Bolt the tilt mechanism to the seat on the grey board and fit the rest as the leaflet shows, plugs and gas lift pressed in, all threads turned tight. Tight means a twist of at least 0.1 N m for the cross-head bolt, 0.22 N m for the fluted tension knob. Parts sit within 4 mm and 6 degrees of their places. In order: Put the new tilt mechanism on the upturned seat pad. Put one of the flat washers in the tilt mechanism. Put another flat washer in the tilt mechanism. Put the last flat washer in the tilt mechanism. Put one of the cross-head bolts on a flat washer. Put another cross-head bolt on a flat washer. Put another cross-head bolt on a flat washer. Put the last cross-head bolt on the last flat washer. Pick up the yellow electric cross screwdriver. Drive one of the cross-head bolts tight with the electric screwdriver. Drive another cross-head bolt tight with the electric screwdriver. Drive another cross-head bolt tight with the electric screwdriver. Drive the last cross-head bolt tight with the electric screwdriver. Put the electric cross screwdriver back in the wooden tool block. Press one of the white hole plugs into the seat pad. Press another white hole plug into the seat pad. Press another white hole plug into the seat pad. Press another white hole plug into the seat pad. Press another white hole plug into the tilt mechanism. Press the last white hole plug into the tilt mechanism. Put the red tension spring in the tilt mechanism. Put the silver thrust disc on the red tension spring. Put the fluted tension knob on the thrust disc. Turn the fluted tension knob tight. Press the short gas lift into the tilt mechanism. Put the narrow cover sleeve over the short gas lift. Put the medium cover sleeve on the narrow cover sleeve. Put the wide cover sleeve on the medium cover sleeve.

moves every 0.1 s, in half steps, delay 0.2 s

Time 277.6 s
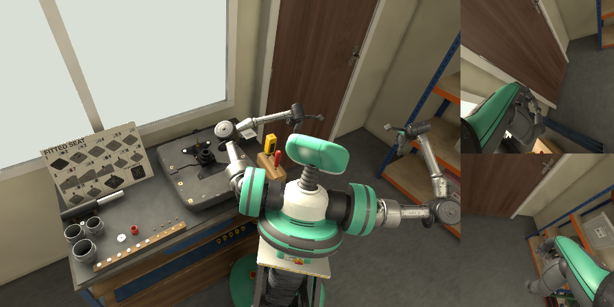C544 R701722491514599495534500594062t515509624i521585626m504586625r488586622l472587610e702721402 L587729528499600500476500403005t518468607i518440608m506456564r490458557l478459552e500708498

L498490499
hold
hold
hold
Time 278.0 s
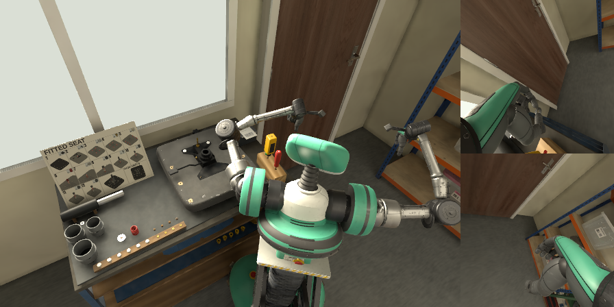C544 R701722491514599495534500594062t515509624i521585626m504586625r488586622l472587610e702721402 L587725528499600500476500403005t518468607i518440608m506456564r490458557l478459552e501707498

B497503505
B488509518
L496498498 B476517534
B466525548
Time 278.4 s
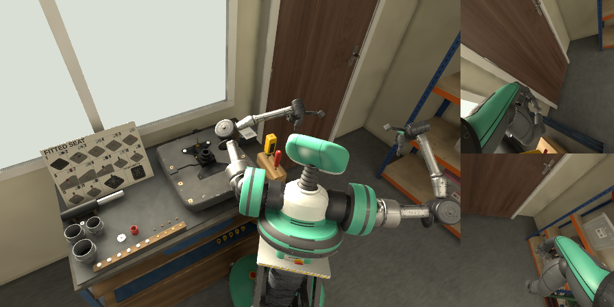C544 R698723493513599495532500595062t515509624i521585626m504586625r488586622l472587610e700721404 L583726527498600500478500403005t518468607i518440608m506456564r490458557l478459552e497707494

B460530557
B457531561
B459529559
B464524551
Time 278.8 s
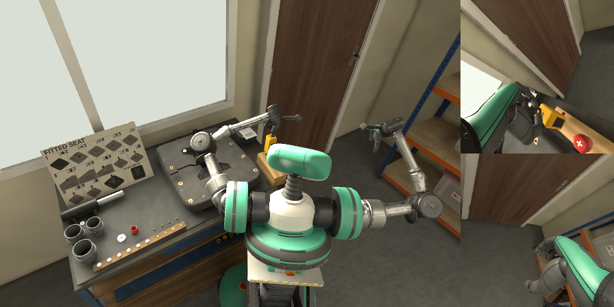C544 R664721498514599498517500599062t515509624i521585626m504586625r488586622l472587610e682720411 L545725513499600500494500400005t518468607i518440608m506456564r490458557l478459552e467707467

B474518539
B485511523
B495506511
B499508513
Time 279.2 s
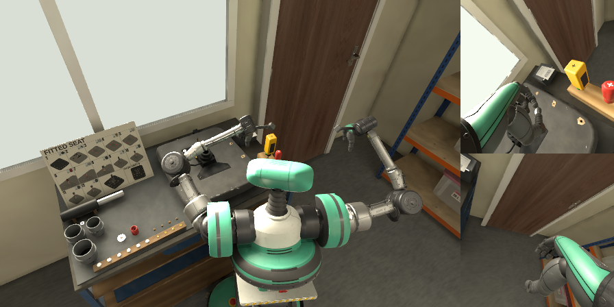C544 R641721497515599500505499600062t515509624i521585626m504586625r488586622l472587610e669720414 L521724498499600501506501400005t518468607i518440608m506456564r490458557l478459552e448707444

B499515528
B496525544
B493532557
B492537565
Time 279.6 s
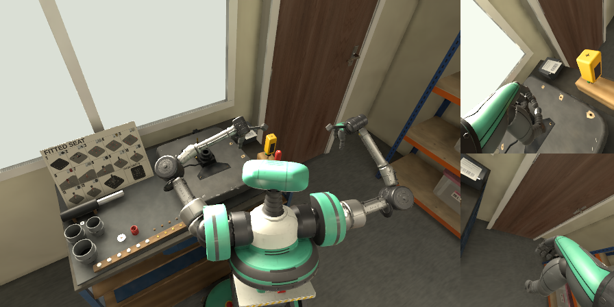C544 R626722505514599501497500600062t515509624i521585626m504586625r488586622l472587610e659721422 L506725496498600500514500401005t518468607i518440608m506456564r490458557l478459552e437707435

B491539569
B491539569
B492537566
B494532559
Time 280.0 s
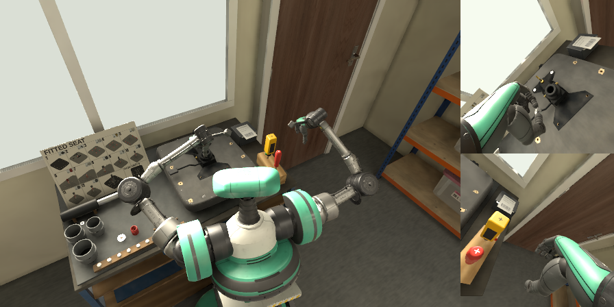C544 R579722511514599503477500597062t515509624i521585626m504586625r488586622l472587610e629721438 L464725478499600499533500406005t518468607i518440608m506456564r490458557l478459552e409707405

B495526548
B496518534
B498510517
hold
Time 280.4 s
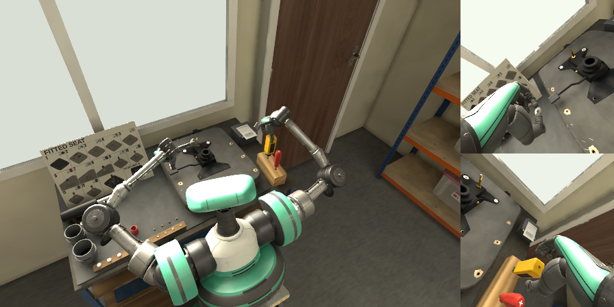C544 R545721510514599506463500593062t515509624i521585626m504586625r488586622l472587610e606721445 L436725461499600500547500412005t518468607i518440608m506456564r490458557l478459552e393707381

hold
hold
hold
hold
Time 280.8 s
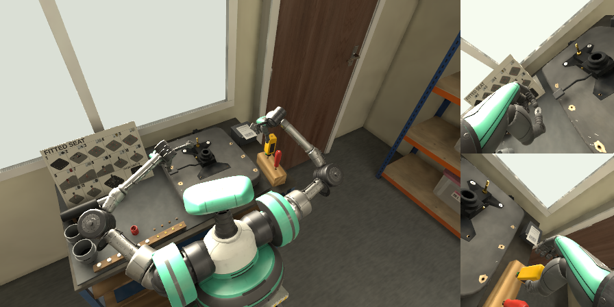C544 R545722511513599506462500592062t515509624i521585626m504586625r488586622l472587610e605721446 L436725460499600499548500412005t518468607i518440608m506456564r490458557l478459552e393707380

hold
hold
L504498502
L514486508500506500500
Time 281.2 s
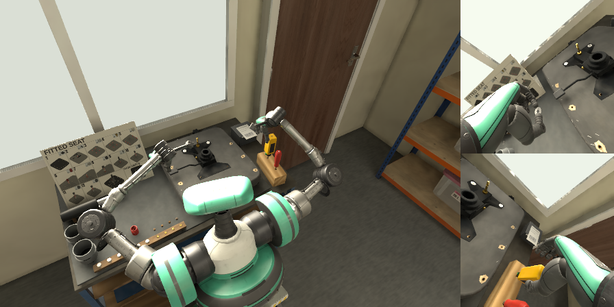C544 R544722510513599506462500592062t515509624i521585626m504586625r488586622l472587610e605721446 L435725460499600499548500412005t518468607i518440608m506456564r490458557l478459552e392707380

L527474517500516500500
L541482525502526501500
L548500529502532501500
L547514530502536501500
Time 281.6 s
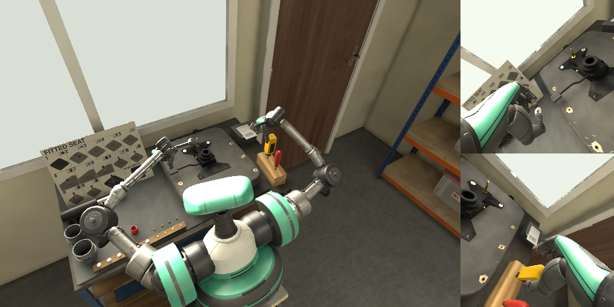C544 R544721510513599506462500592062t515509624i521585626m504586625r488586622l472587610e605721446 L441722464498600500538500407005t518468607i518440608m506456564r490458557l478459552e395706383

L545522529502536501500
L545528527504536502500
L541532525504536502500
L537536525502536501500e505522512
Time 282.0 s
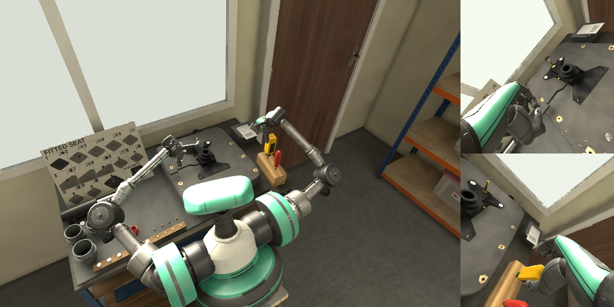C544 R544722510513599506462500592062t515509624i521585626m504586625r488586622l472587610e605721446 L452727471497600502508502400005t518468607i518440608m506456564r490458557l478459552e398709388

L535540524502536501500e505522512
L534544521503536499500
L531548519502536501500
L527548517502536501500
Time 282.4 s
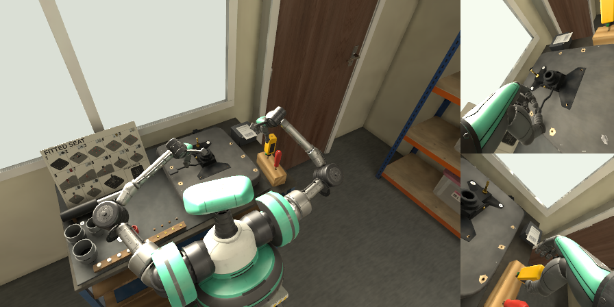C544 R544722510513599506462500592062t515509624i521585626m504586625r488586622l472587610e605721446 L459735475497600503484502401005t518468607i518440608m506456564r490458557l478459552e399715392

L526550514502538501500
L525552513502538501500
L520554513502536501500
L518554512502534501500
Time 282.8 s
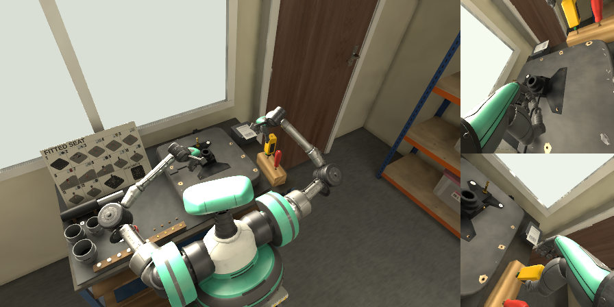C544 R544721510513599506462500592062t515509624i521585626m504586625r488586622l472587610e605721446 L464746479496600505457503410005t518468607i518440608m506456564r490458557l478459552e401722394

L517554511503534499500e506530506
L516552509503526499500
L511546506502516501500
L507526504502508501500
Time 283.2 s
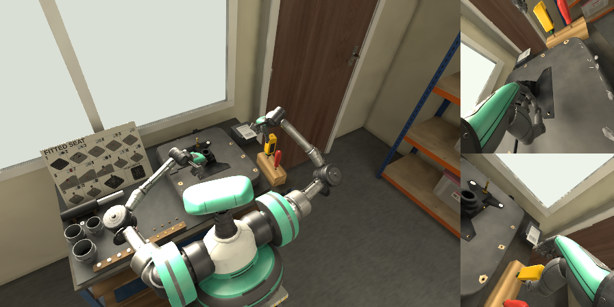C544 R544722510513599506462500592062t515509624i521585626m504586625r488586622l472587610e605721446 L468758481498600506437503422005t518468607i518440608m506456564r490458557l478459552e402729396

L502508501
hold
L498498499500500500500
L500498500
L500502500
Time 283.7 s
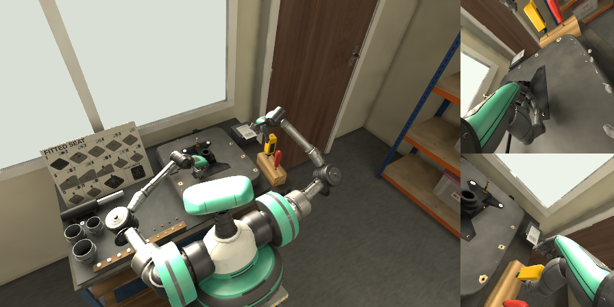C544 R544722510513599506462500592062t515509624i521585626m504586625r488586622l472587610e605721446 L469761482497600507434504425005t518468607i518440608m506456564r490458557l478459552e403731396

L501512498
L501522498
L500522500
L498518499
L498510499
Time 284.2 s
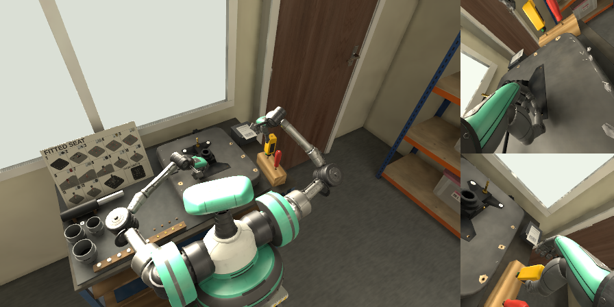C544 R544722510513599506462500592062t515509624i521585626m504586625r488586622l472587610e605721446 L469764482497600507434504425005t518468607i518440608m506456564r490458557l478459552e403733395

hold
hold
hold
Lt500499499i500503499
L500498500t499500500i500501500
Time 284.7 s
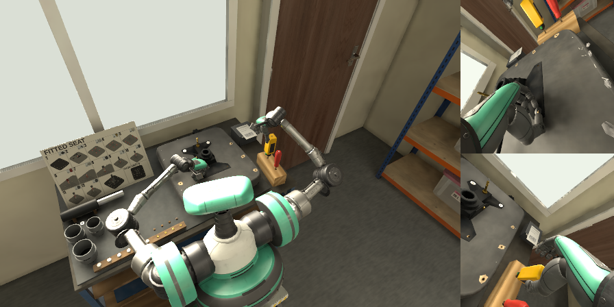C544 R544722510513599506462500592062t515509624i521585626m504586625r488586622l472587610e605721446 L469766482497600507434504425005t518468607i518440608m506456564r490458557l478459552e403734395

Lt500501500i500499500
Lt500502500i500498500
L501498498t500503500i500497500
Li499496500m500501504r500500502l500500502
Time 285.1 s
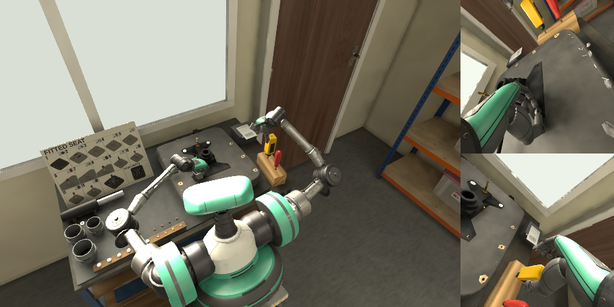C544 R544722510513599506462500592062t515509624i521585626m504586625r488586622l472587610e605721446 L469766482497600507434504425006t518469607i518439608m506456564r490458557l478459552e403734395

L500498500t500501500m500500506r500500504
Li500498499m500501507r500500504l501503504
L496496498m500500506r500502506l500501503
L482484492r500502504l500500503
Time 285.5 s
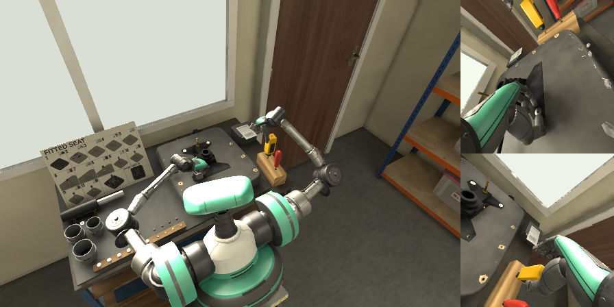C544 R544722510513599506462500592062t515509624i521585626m504586625r488586622l472587610e605721446 L469766482497600507434504425010t518471607i517436608m506456570r490458561l478459555e403734395

L461468483498502504500r500502503l500500502
L433466472498504508500m500500501r500500502
L413470464496506511500e461478458
L401476460494508515500r500500501l501500501e461476454
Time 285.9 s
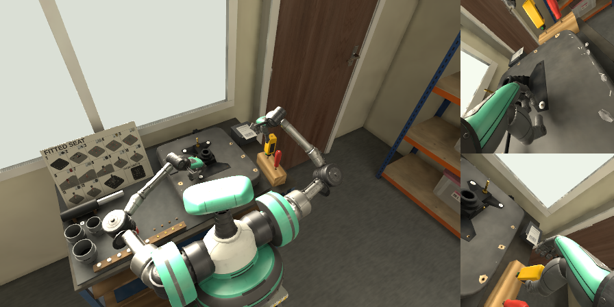C544 R544722510513599506462500592062t515509624i521585626m504586625r488586622l472587610e605721446 L461761479495600507433501426010t518471607i518435608m506457574r490460565l478460558e399731391

L401478460493508517500e466480454
L401482460493508517500e469486453
L401484460493508517500e472486455
L400486459493508517500e475488454
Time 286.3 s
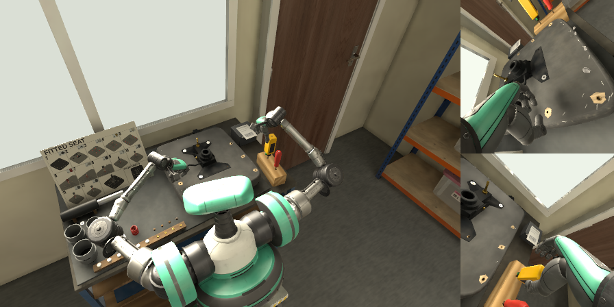C544 R544722510513599506462500592062t515509624i521585626m504586625r488586622l472587610e605721446 L439756470484599503429491430010t518471607i518435608m506457574r490460566l479460559e391727381

L400488459493508517500e478488456
L400490459493508517500e480490457
L401490460494508515500e483490461
L401490460494508515500e485492460
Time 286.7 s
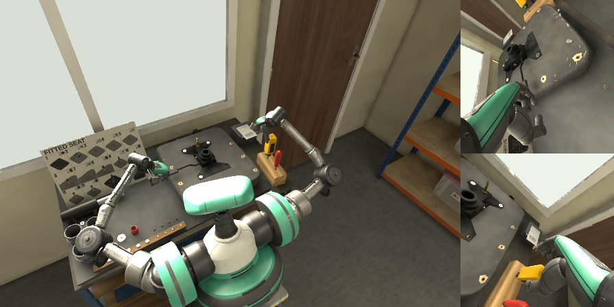C544 R544722510513599506462500592062t515509624i521585626m504586625r488586622l472587610e605720446 L416754461472596501427479435010t518471607i518435608m506457574r490460566l479460559e386725371

L400492459493506517500e487490461
L401494457493506517500
L401496457493508517500
L401494460493508517500
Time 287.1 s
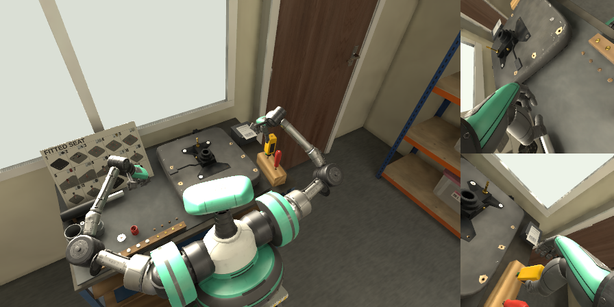C544 R544722510513599506462500592062t515509624i521585626m504586625r488586622l472587610e605721446 L394752452461592498427468440010t518471607i518435608m506457574r490460566l479460559e383724362

L401496460493508517500
L400498459493508517500
L400500459493508517500e496490475
L401500457493508517500
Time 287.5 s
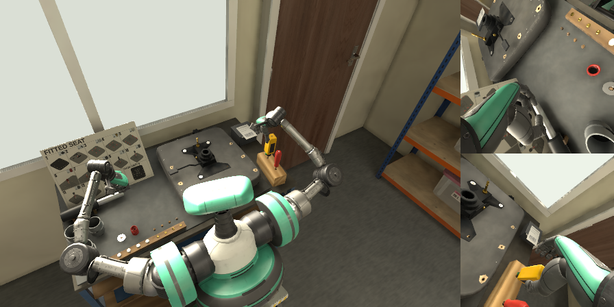C544 R544722510513599506462500592062t515509624i521585626m504586625r488586622l472587610e605721446 L372751443450587497428456446010t518471607i518435608m506457574r490460566l479460559e381723356

L401500457495506518500
L400502459495506518500
L401506460494508515500
L402508458494508515500
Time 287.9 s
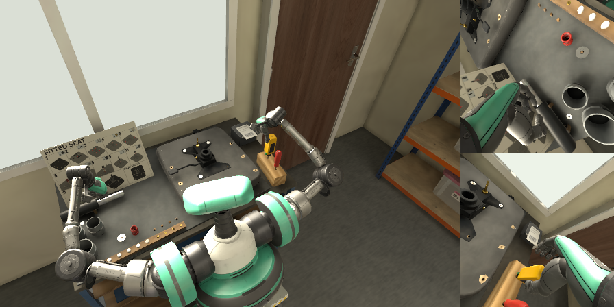C544 R544722510513599506462500592062t515509624i521585626m504586625r488586622l472587610e605721446 L347751433439579496431444453010t518471607i518435608m506457574r490460566l479460559e380722351

L404508459495506513500e499494493
L420508467497504510500
L442506477
L471506486
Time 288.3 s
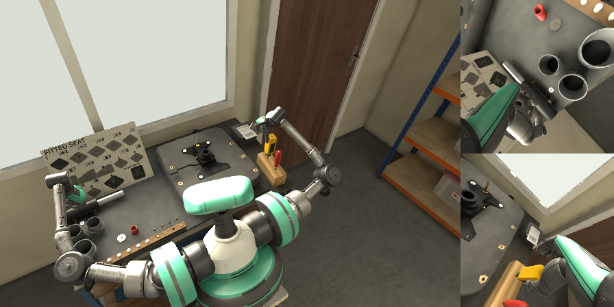C544 R544721510513599506462500592062t515509624i521585626m504586625r488586622l472587610e605720445 L329753426433574497434438457010t518471607i518435608m506457574r490460566l479460559e380722349

hold
L500498500
hold
hold
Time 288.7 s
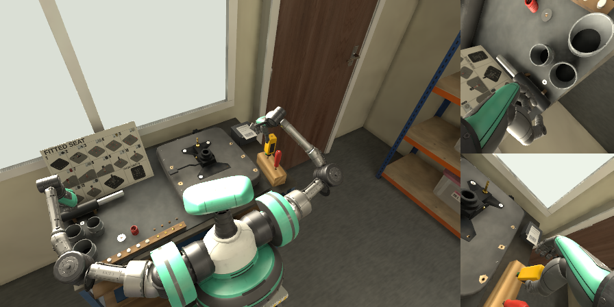C544 R544722510513599506462500592062t515509624i521585626m504586625r488586622l472587610e605720445 L325754424433574497434438458010t518471607i518435608m506457574r490460566l479460559e380722349

Lt512493502i499493504m500500505r500500501
Lt535477499i498469511m498489532r500502514l500502505
Lt546459489i503439502m497446551r496476546l497494528
Lt536447475i507438490m498402530r492426548l488461544
Lt508446467i508458483m500402495r492396514l478425526
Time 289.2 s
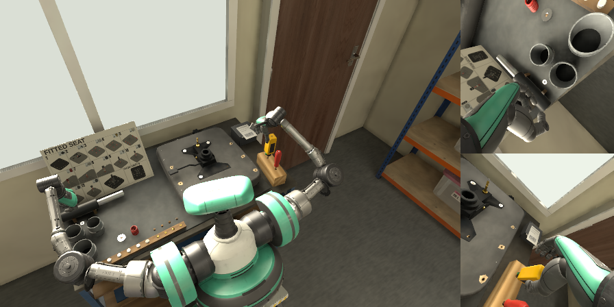C544 R544722510513599506462500592062t515509624i521585626m504586625r488586622l472587610e605720445 L325754424432574497434438458009t541459609i516416617m505454594r490462575l479462562e380722349

Lt491461474i507483489r496418486l481428502
Lt495482484i504492493m501489492r500470486l493457487
Lt495497500i503499500m500508506r501497497l500487491
Lt496508511i502511509m500552521r502529516l502502502
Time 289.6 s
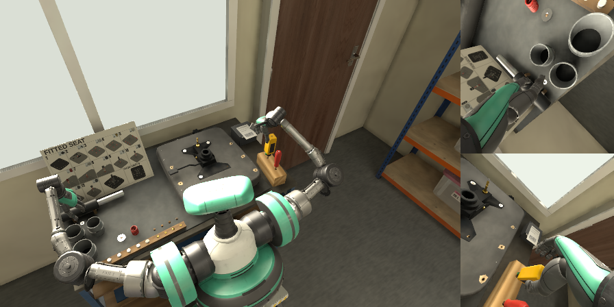C544 R544722510513599506462500592062t515509624i521585626m504586625r488586622l472587610e605720445 L325754424432574497434438458028t561399575i525362602m504350605r482360603l458389595e380722349

Lt487515518i503519515m501594496r505578508l508541513
Lt478520517i502522515m501593456r507597469l516575492
Lt478515510m500557442r505570444l516570463
Lt484509503i500509505r503525448l516536454
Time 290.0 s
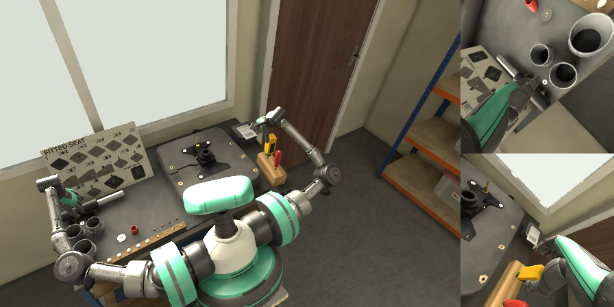C544 R544722510513599506462500592062t515509624i521585626m504586625r488586622l472587610e605720445 L325754424432574497434438458000t552408588i528374613m506427620r486416620l463408603e380722349

Lt494503500i500507504m500501487l507506469
Lt499503500m500500494r500499493l501501492
L500502500t500502501m500499495r500499497l500500495
L500518500t500502501i500502500l500500498
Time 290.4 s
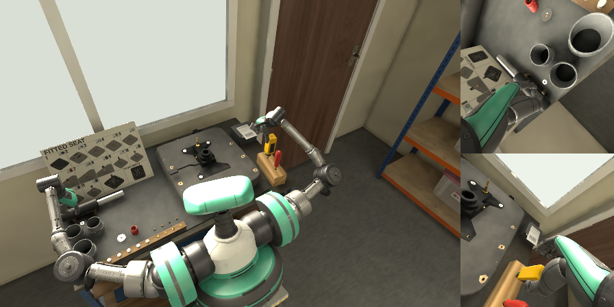C544 R544722510513599506462500592062t515509624i521585626m504586625r488586622l472587610e605720445 L325754424432574497434438458000t533420594i529387621m505461568r490463561l478463558e380722349

L500536500
L498546499t499500500l500500499
L498548499
L501538498
